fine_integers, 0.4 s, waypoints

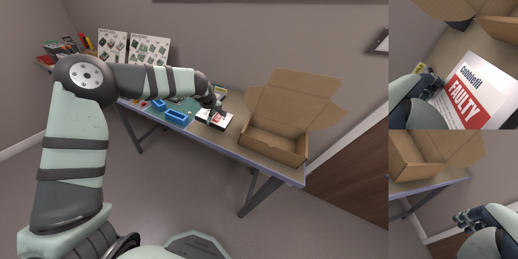R 367 -426 940, 0 0 -100, 100 0 0, 81, tips 13 -10 103, 18 89 104, 3 90 105, -11 90 102. L 597 65 880, 3 3 -100, -95 30 -2, 81, tips 13 12 102, 17 -98 98, 3 -97 101, -11 -98 98. Base. Head 16 45. Camera 132 21 1262, 68 20 -71, 28 -96 0
36663,-42605,94028,-22201,-22192,-3,8060,1251,-1034,10329,1776,8898,10428,329,8962,10528,-1056,8989,10218,59675,6476,87954,-18295,25040,70,8060,1322,1171,10167,1744,-9799,9767,323,-9704,10116,-1084,-9755,9788,0,0,0,2824,7863

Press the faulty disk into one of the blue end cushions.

36666,-42617,93992,-22212,-22202,-2,8060,1251,-1032,10330,1776,8896,10428,329,8961,10529,-1056,8988,10219,60481,10875,93954,-13159,24209,-653,8060,1242,-2842,10270,1757,-8043,10267,339,-8104,10317,-982,-8854,10083,-9,-50,7,2817,7863
